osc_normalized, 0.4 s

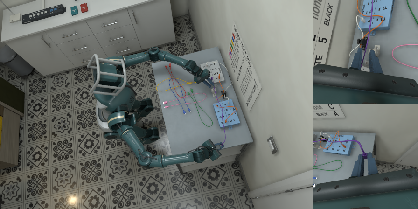R 617 -504 199, 71 27 -65, 34 -94 -1, 11. L 691 -56 110, 54 -51 -67, -77 1 -63, 18. Base. Camera 402 -819 1699, -6 41 -91, 97 -20 -16

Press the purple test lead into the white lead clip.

[0.000, 0.000, 0.000, 0.000, 0.000, 0.000, 1.00, 0.005, -0.002, -0.009, 0.000, 0.000, 0.000, 0.67, 0.000, 0.000, 0.000]
